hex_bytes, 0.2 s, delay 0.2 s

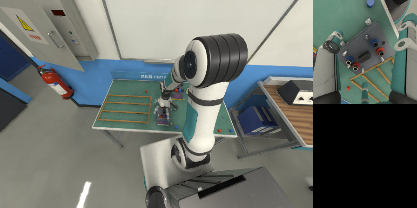R 61 706 453, -1 100 0, -100 -1 7, 158, tips 0 -90 147, 111 -36 131, 53 72 147, -53 72 147, -112 -36 130. Base. Camera 828, 0 82 58, 100 0 0

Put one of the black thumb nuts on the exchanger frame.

7F57EC7CE80380186D1C88008448038008008007CB7B38028317B6802800800800800800800
